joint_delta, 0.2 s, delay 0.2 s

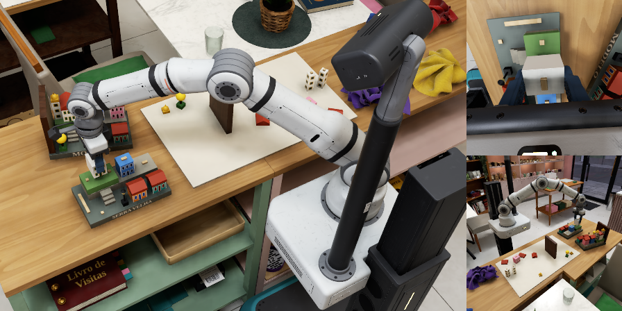R joints -52 52 66 0 62 -38, 481 536 136, 0 0 -100, 100 0 0, 49. Torso joints 530. Base. Camera -591 812 1437, 54 -36 -76, -50 -86 5

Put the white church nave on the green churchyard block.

R499517502496484503491
